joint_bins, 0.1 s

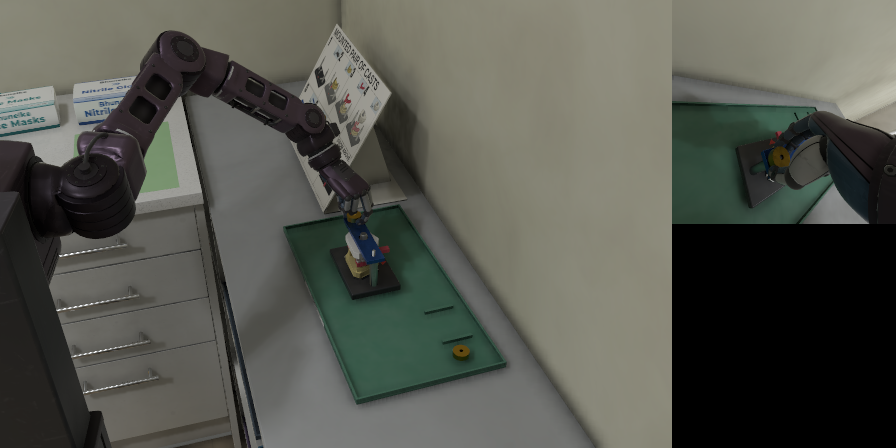R joints 106 13 126 86 18 35 -98, 349 -552 101, 0 -1 -100, -66 -76 1, 20, tips 12 22 104, 21 55 105, 5 55 105, -8 33 49, -18 34 44. Torso joints 708. Base. Camera -824 -431 903, 82 -6 -57, -9 -100 -3

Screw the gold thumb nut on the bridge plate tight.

122 133 125 111 134 154 148 17 127 125 129 128 130 128 127 130 128 128 128 128 128 128 128 128 128 128 128
